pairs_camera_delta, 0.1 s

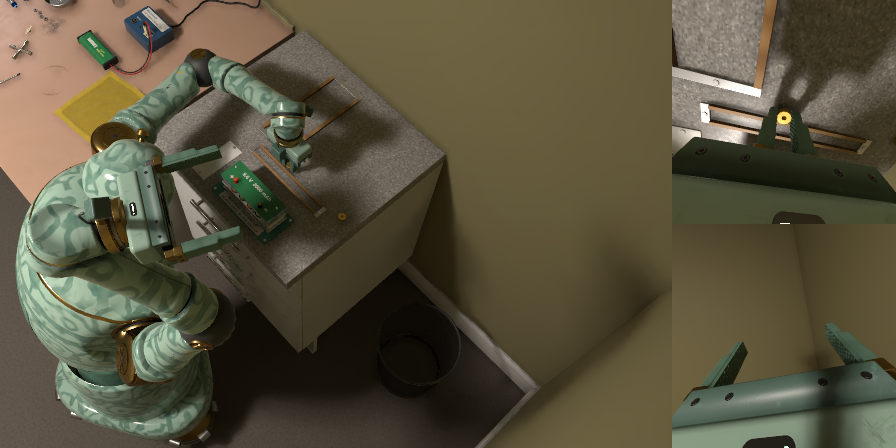R -145 -39 868, 95 -29 7, 29 87 -40, 110. L -116 -152 1737, -3 45 89, 70 65 -30, 19. Base. Camera 1508, 4 -45 -89

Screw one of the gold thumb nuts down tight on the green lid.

R: position x=+0 y=+0 z=+0 | L: position x=-11 y=-11 z=-30 rotation rx=+0.0 ry=-0.7 rz=-1.3 grip=-8 | base forward=+0 left=+0 turn_left=+0.0
